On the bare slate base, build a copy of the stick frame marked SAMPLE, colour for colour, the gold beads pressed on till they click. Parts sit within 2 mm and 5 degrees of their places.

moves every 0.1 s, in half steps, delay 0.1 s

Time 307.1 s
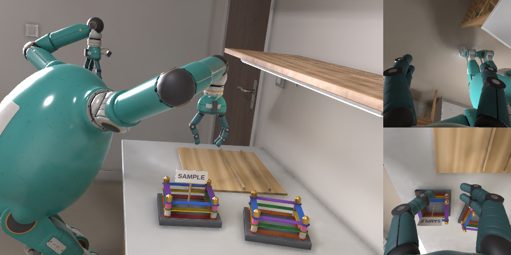C515 R525594564500600500599500517049t500466646i512533646m488533646e497544495 L401580708500600500557500418126t500575645i512426647m488426647e334557710

hold
hold
hold
hold
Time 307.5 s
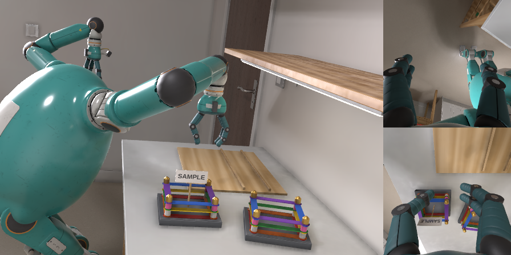C515 R526594564500600500599500517049t500466646i512533646m488533646e497544495 L401580708500600500557500418126t500575645i512426647m488426647e334557710

hold
hold
hold
hold
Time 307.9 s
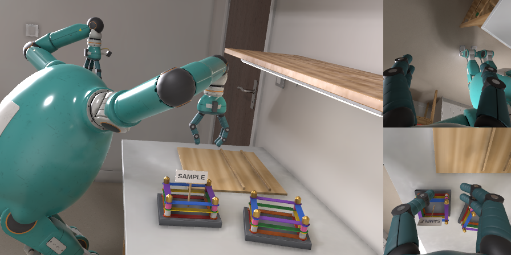C515 R526594564500600500599500517049t500466646i512533646m488533646e497544495 L401580708500600500557500418126t500575645i512426647m488426647e334557710

done
